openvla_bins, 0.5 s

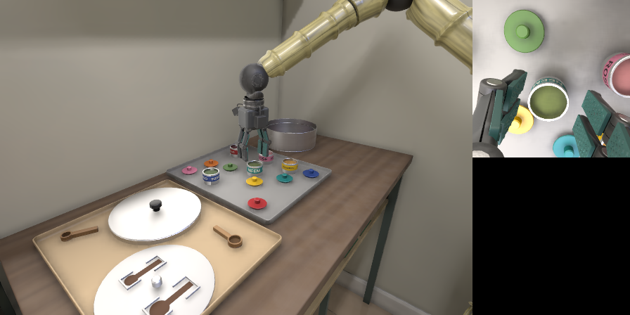R 54 -15 874, 2 92 39, 88 -20 43, 64. Base. Camera 408, -1 -92 -40

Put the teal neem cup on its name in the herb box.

128 128 128 128 128 128 145 128 128 128
